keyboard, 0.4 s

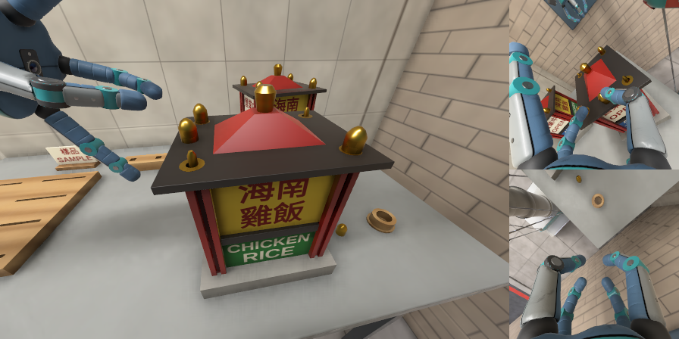R 366 -12 160, 0 100 0, 98 0 22, 37, tips 0 -25 123, 25 0 124, 0 25 123, -25 0 123. L -108 34 172, 94 30 16, 18 -2 -98, 30, tips 0 22 123, 96 0 109, 0 -22 124, -96 0 109. Base. Head -8 35. Camera 309, 0 57 82, 100 0 0

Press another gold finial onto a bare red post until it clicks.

L> a4 r3 s1 z4 thumb 0 4 2 index -2 0 2 middle 0 -3 1
